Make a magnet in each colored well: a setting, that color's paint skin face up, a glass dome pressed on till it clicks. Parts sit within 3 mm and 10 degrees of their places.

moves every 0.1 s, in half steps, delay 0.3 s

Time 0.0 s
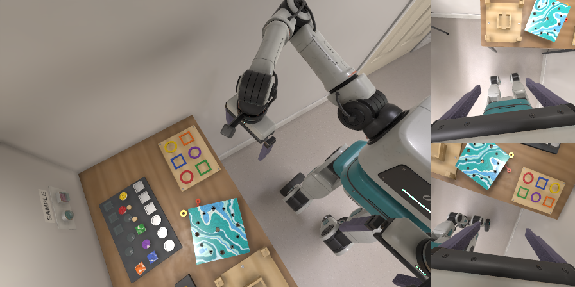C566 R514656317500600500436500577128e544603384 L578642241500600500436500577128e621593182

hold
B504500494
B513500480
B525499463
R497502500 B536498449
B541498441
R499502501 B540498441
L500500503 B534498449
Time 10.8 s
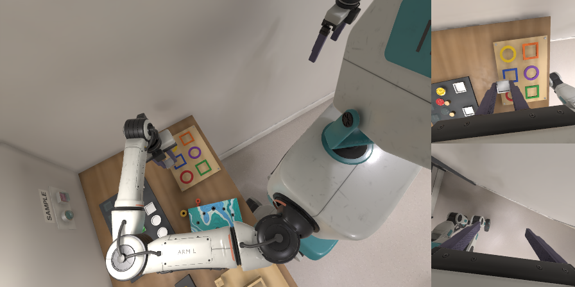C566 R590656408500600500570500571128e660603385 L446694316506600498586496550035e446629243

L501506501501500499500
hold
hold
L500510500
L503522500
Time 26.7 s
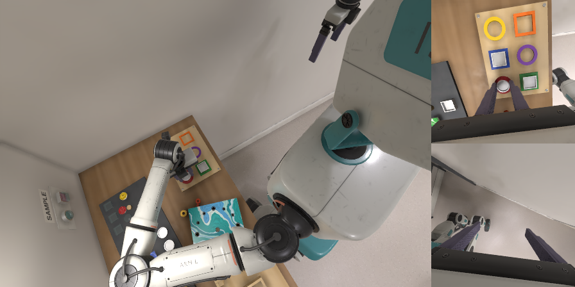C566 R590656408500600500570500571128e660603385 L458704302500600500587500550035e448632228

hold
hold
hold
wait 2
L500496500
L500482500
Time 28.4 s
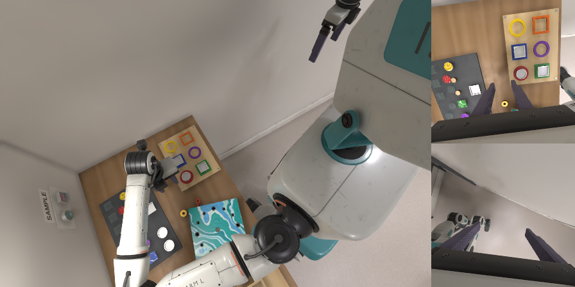C566 R590656408500600500570500571128e660604385 L442691287500600501586499552046e454628213

L445528451499498501500
L463532466499498501500
L482532482499498501500
L493520493
hold
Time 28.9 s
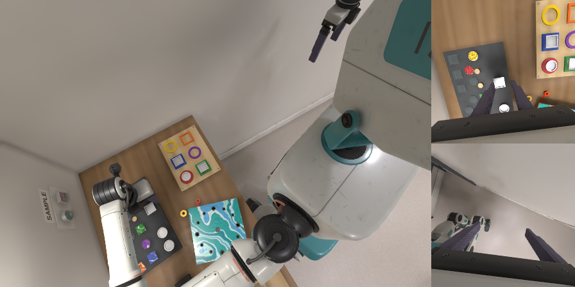C566 R590656408500600500570500571128e660604385 L426696273501600500584499554046e458629205

hold
hold
L500522503500498500500
L500542503
L501534501
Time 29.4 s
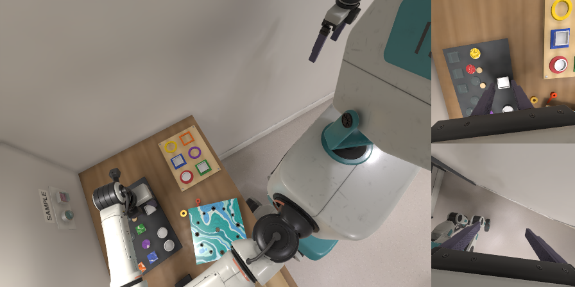C566 R590656408500600500570500571128e660603385 L425699272500600500584500554046e459630205

L500512500
hold
L500500500500500500480
hold
hold
hold
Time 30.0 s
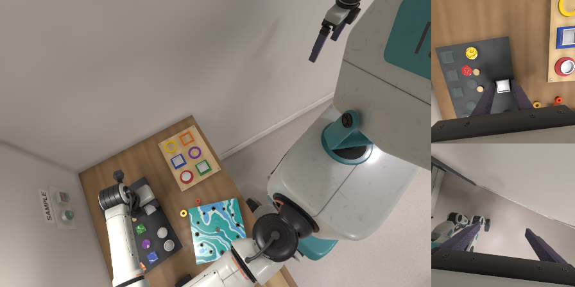C566 R590656408500600500570500571128e660603385 L425705272500600500583500555046e458631205

hold
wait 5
L500480500
L501460501
L506450514
L513450530e486488520
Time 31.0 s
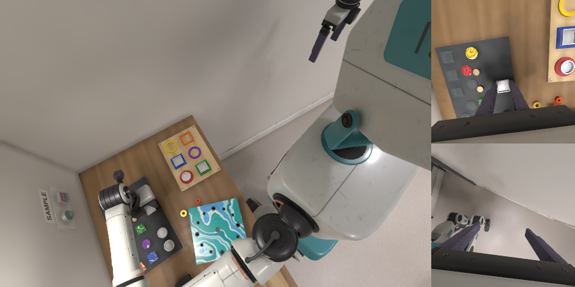C566 R590656408500600500570500571128e660603385 L426704272500600500583500555035e458630205

L523458557500502497500e475488540
Re500500500 L531470576500504497500e468492558
L537484588e468498569
L537490590500502497500e470498575
L537496590500502497500e473496575
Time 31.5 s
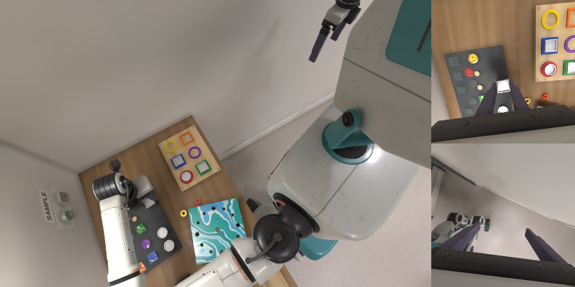C566 R591656408500600500570500571128e660603385 L429692281501600500584499554035e454628213

L538500589500502497500
L538500589500502497500
L537498590
L537500590501502499500
L537502590501504499500
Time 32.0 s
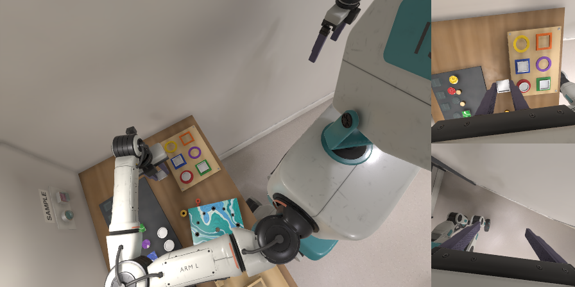C566 R590656408500600500570500571128e660603385 L440690306503600499585498552035e447628235

L537504590500504497500
L537508588
L534518582501502499500e510504578
L528526571501502499500e513504566
L518530547
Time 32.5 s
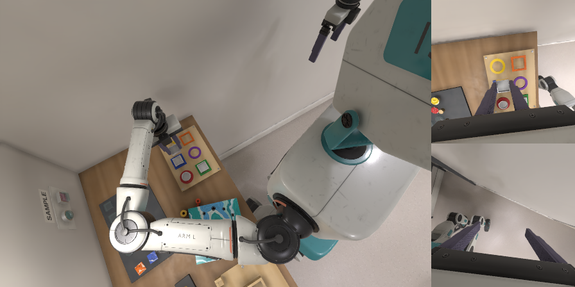C566 R590656408500600500570500571128e660603385 L450691331505600498586496550035e446628260

L510530524
L503520508
L500506503501500499500
L500500500
hold
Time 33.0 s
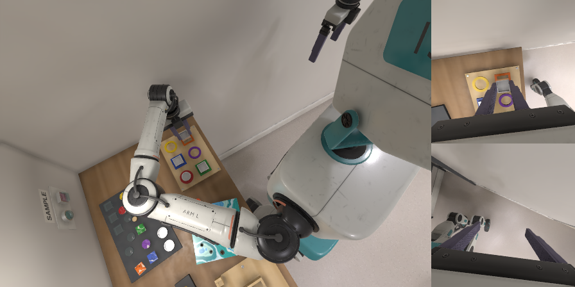C566 R590656408500600500570500571128e660603385 L456698344506600498587496550035e449631271

L501502499
L501512499
L504522499
L504522499
L500516500
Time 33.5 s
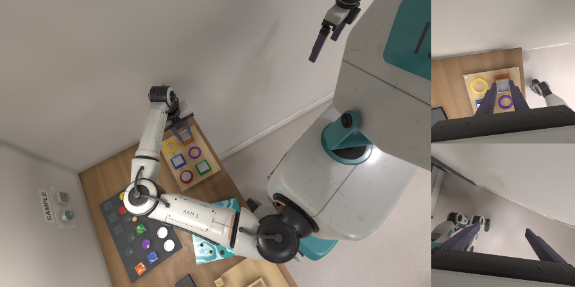C566 R590656408500600500570500571128e660603385 L456699344507600498587495549035e449631270

L494510500
L493504501
L496502501500500506500
L500504500501500510500
L501504499504500510500
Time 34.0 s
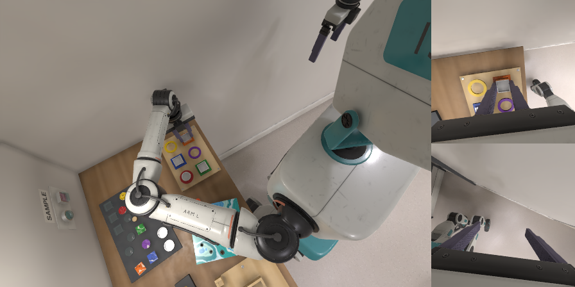C566 R590656408500600500570500571128e660603385 L456703344507600498587495550035e449633270

L501504499503500506500
hold
hold
L501502501500500500511
hold
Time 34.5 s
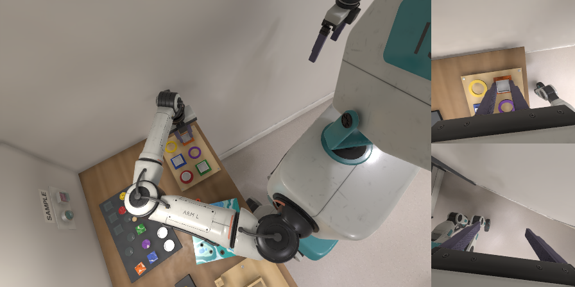C566 R590656408500600500570500571128e660603385 L456704344500600500587500549035e449633269

hold
hold
L500496500
L500482500
L500466497
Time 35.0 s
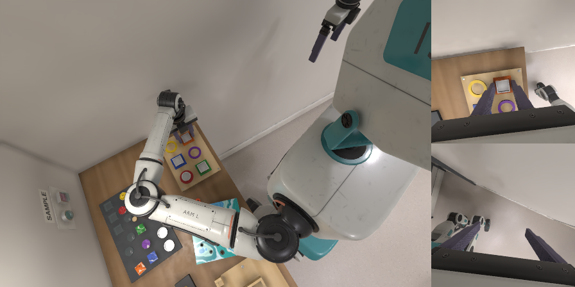C566 R590656408500600500570500571128e660603385 L456705344500600500587500549046e449633270

L497452483500498500500
L493448465500494500500
L489456438500492500500
L484470414500492500500
L483484401499490499500
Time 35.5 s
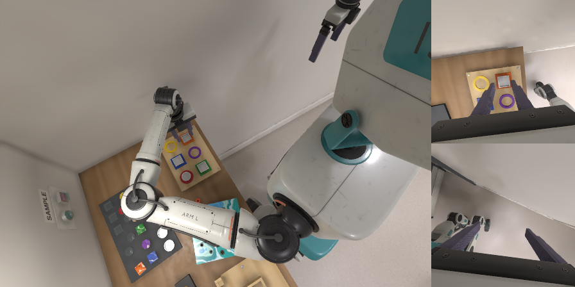C566 R590656408500600500570500571128e660603385 L455695340500600500586500551046e447629265

L483492398499490499500
L483498398497492500500
L483500398497492500500
L483500398499490499500
L481500397500490500500
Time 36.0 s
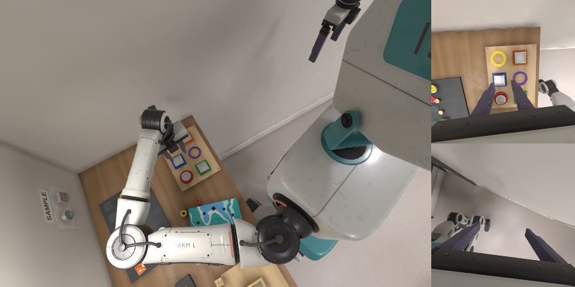C566 R590656408500600500570500571128e660604385 L451690314500600500581500558046e446628239

L483502398500490500500
L481502400499490499500
L481500400497492500500
L483500398497492500500
L483504398499490499500
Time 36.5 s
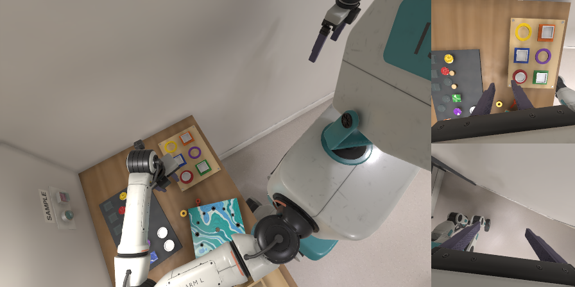C566 R590656408500600500570500571128e660604385 L446691286500600501575499566046e455628211

L483508401499490499500
L484518408500492500500
L486526421499492501500
Re499500501 L490532445497494500500e534504472
L493532470497496500500
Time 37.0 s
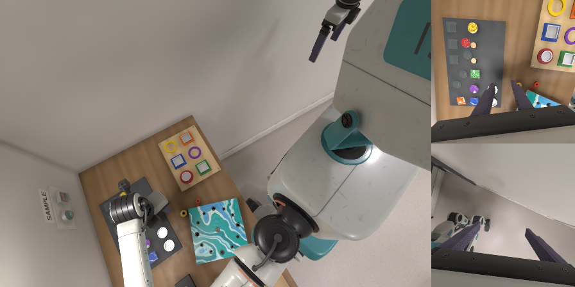C566 R590656408500600500570500571128e660604385 L441693259500600501570499572046e471628190

L497520489
L500508497500498500500
hold
hold
L500522500
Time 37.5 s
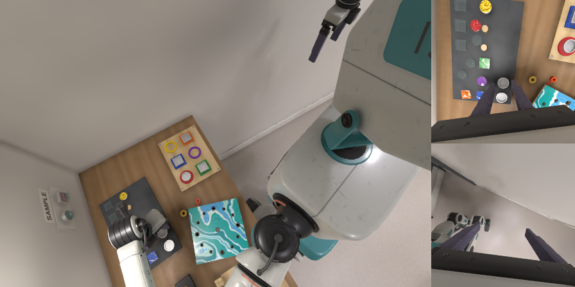C566 R590656408500600500570500571128e660604385 L439699251500600500567500574046e476628186

L500542500
L499532501
L499512501
hold
hold
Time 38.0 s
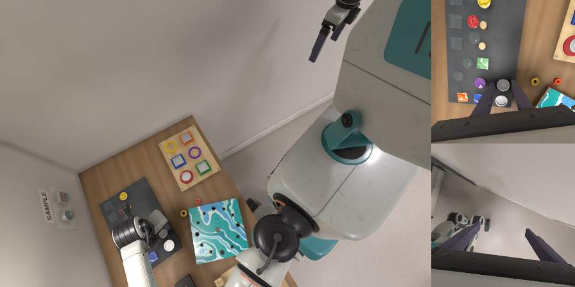C566 R590656408500600500570500571128e660604385 L439705251500600500567500574046e476628186

L500498500500502500480
hold
hold
hold
hold
hold
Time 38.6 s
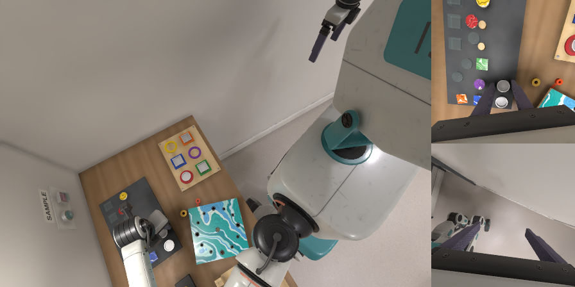C566 R590656408500600500570500571128e660604385 L439705251500600500567500574037e476628186

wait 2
L500482500
L501462501
L506450514
L511448534
L520456559499502499500
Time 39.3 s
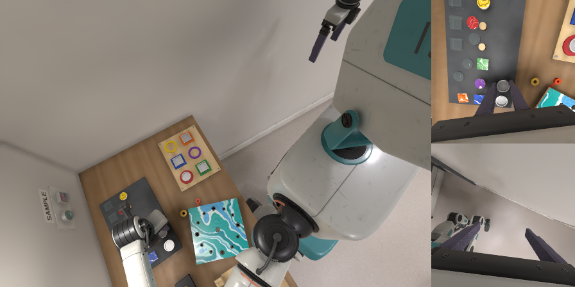C566 R590656408500600500570500571128e660604385 L439701252500600500567500574035e476628186

L527470581497502497500
L530484592497502497500
L531492596
L533498595500502497500
Re500500500 L533500595e446494585
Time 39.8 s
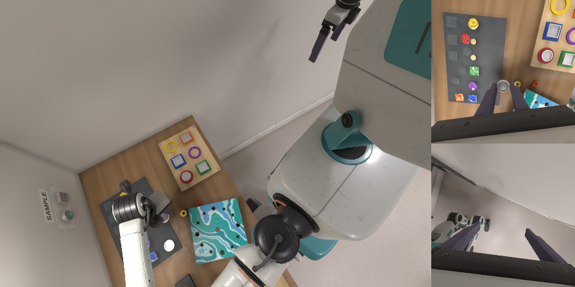C566 R590656408500600500570500571128e660604385 L445691269501600498568501573035e464628198

L531500596499502499500
L531500596
L533500595500502497500
L531500596
L531504596501502499500
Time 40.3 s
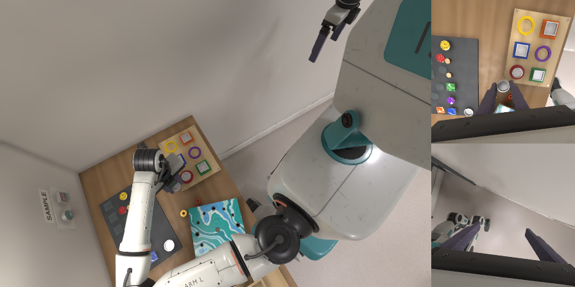C566 R590656408500600500570500571128e660604385 L454691295502600496569501572035e450628223

L531508593500502500500e490494600
L528518585499502499500
L524524575
L517532551501502499500
L509532528
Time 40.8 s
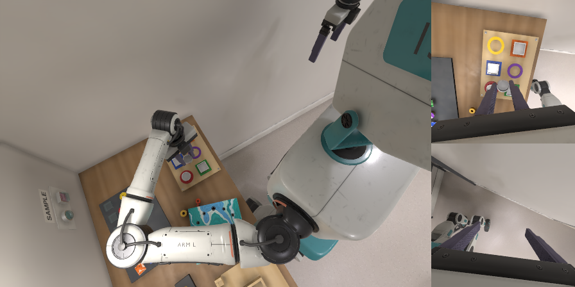C566 R590656408500600500570500571128e660604385 L463693320504600495571501571035e446627250

L503520511
hold
hold
L500500497
hold
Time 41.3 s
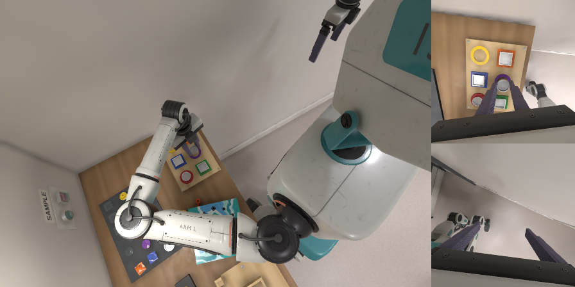C566 R590656408500600500570500571128e660604385 L465699328505600495571500570035e446630258

L501506499
L503518497
L503524497
L501520499
L499512501
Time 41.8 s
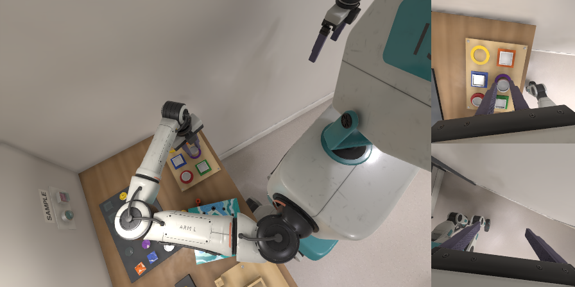C566 R590656408500600500570500571128e660604385 L465700328505600495571500570035e446631258

L494504506
L494502506501500501500
L499504501506500506500
L500504500507500507500
L501504499506500506500
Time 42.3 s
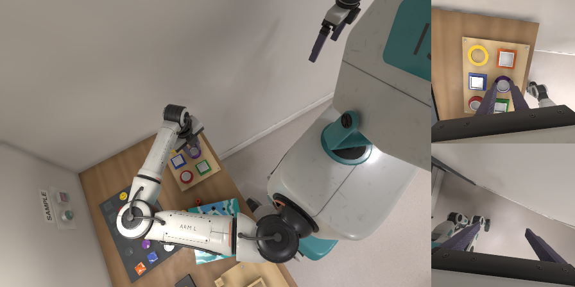C566 R590656408500600500570500571128e660604385 L465703328504600495571500570035e446632258

L501504499503500503500
L501502499501500501500
hold
hold
L500502500500500500511
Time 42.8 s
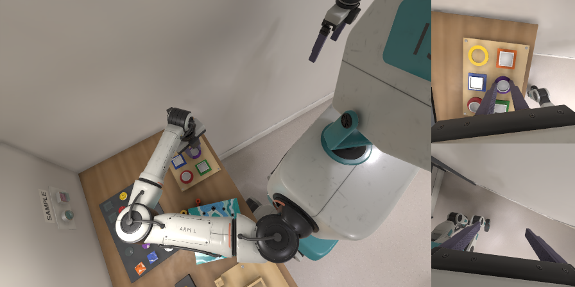C566 R590656408500600500570500571128e660604385 L465704328500600500571500570035e446633255

hold
hold
hold
L500496500
L500482500
L499464496
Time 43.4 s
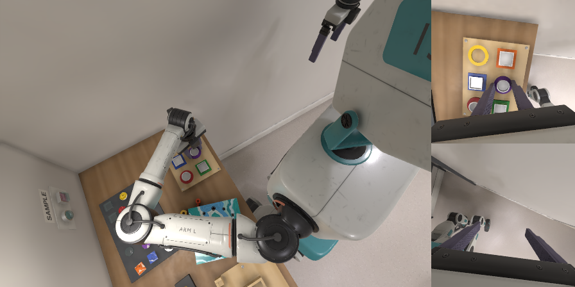C566 R590656408500600500570500571128e660604385 L465705328500600500571500570046e446633255

L496452482
L491446463
L486456432500498500500
L480470407
L477486395499498499500
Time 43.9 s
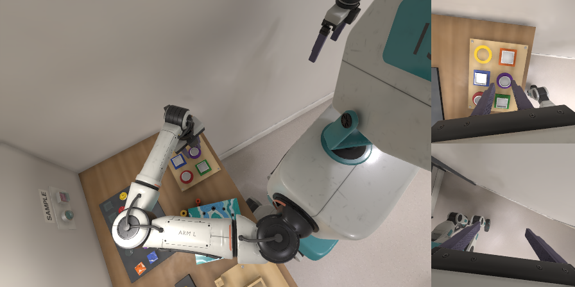C566 R590656408500600500570500571128e660604385 L464695324500600500571500570046e446629251

L477494393499498499500
L477498393e532498388
L477500393497498500500e542496390
L477502393
L477502393500498500500
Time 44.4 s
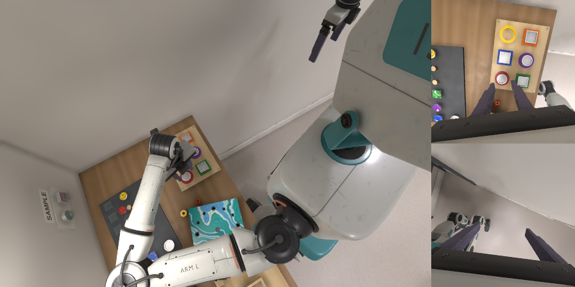C566 R590656408500600500570500571128e660604385 L458690296500600501570499571046e450628221

L477500393500496500500
L477500393
L477502393497498500500
L476508394497498500500
L477516401
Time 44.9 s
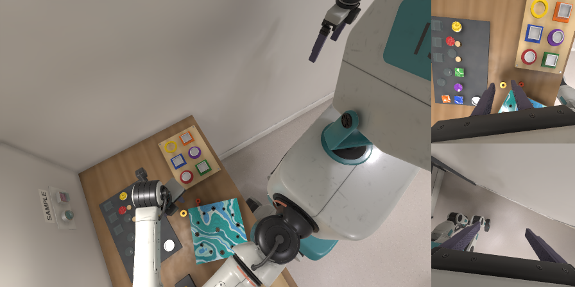C566 R590656408500600500570500571128e660604385 L452691267500600501568499573046e469628193

L482526414e564504459
L487532442499498501500
L493534470
L496522487
hold
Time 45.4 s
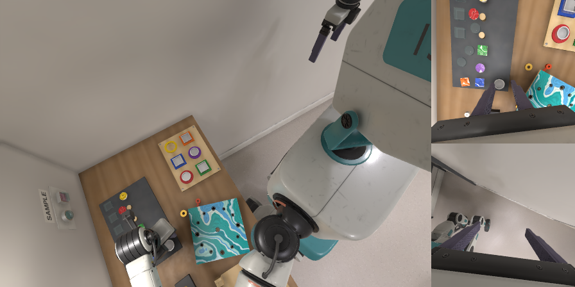C566 R590656408500600500570500571128e660604385 L447696243500600501567500574046e487629179

L500500500
hold
L501504501
L501522501
L500540500
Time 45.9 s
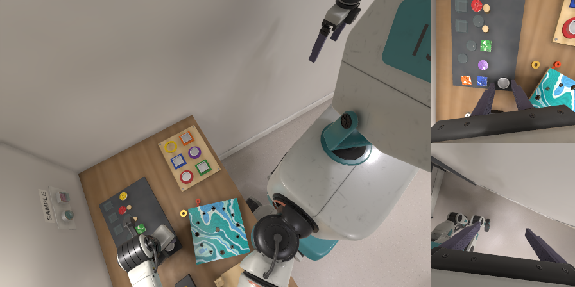C566 R590656408500600500570500571128e660604385 L446699241500600500567500574046e488629178

L500530500
L500512500
hold
hold
L500500500500500500480
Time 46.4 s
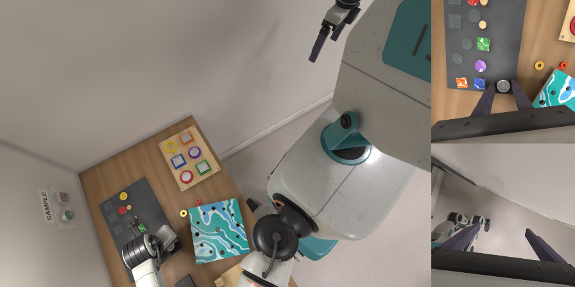C566 R590656408500600500570500571128e660604385 L446705241500600500567500574046e488628179

hold
hold
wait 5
L500480500
L500460503
L500450517
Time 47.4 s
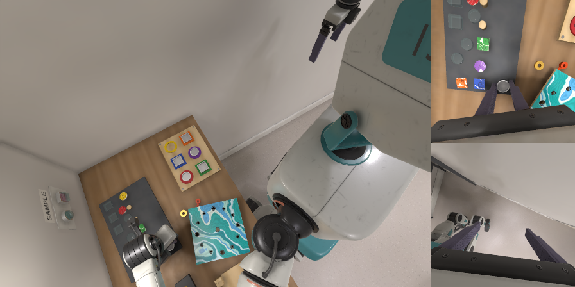C566 R590656408500600500570500571128e660604385 L446705241499600500567500574035e488628179

L499448535499502499500
L493458564497502497500
L492470588
L493484600500502497500
L492492602
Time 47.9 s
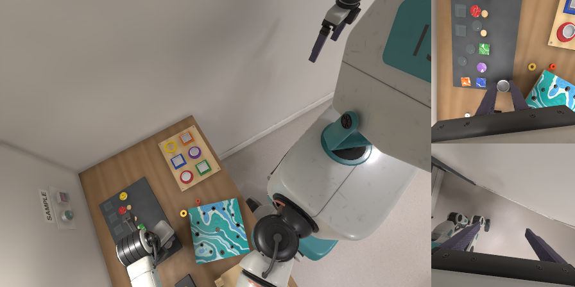C566 R590656408500600500570500571128e660604385 L446694246500600499568501574035e480628183

L493498603499502499500e422498584
Re503498500 L493500603e431492589
L493502603500502500500
L492500602500502500500
L492500602
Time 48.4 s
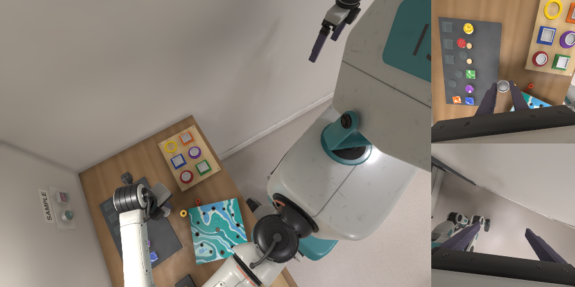C566 R590655408500600500570500571128e660603385 L444690274502600497569500573035e458628205

L490498603501502499500
L492498602501502499500
L493500603500502500500
L493504603500502500500e489492602
L493508600500502500500
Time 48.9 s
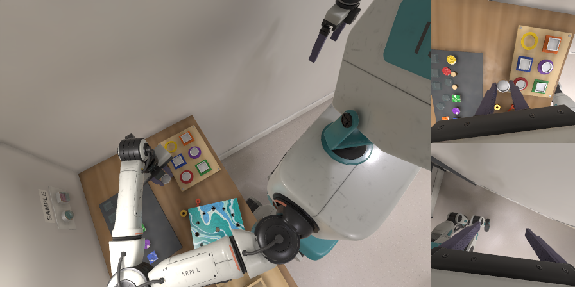C566 R590656408500600500570500571128e660603385 L442690302504600497570500572035e447628233

L492516593500502500500
L493526581500502500500
L494534554
L494534528
L497522508
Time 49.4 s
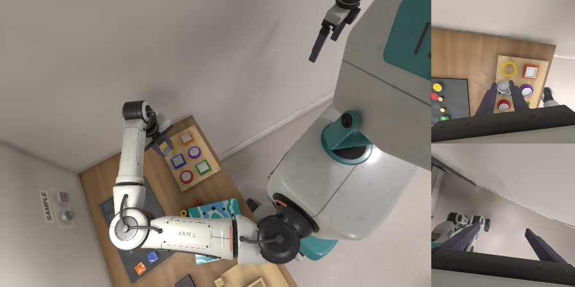C566 R590656408500600500570500571128e660603385 L440693329505600495571500570035e446628260

hold
L500500500
hold
L500502500
L501512499
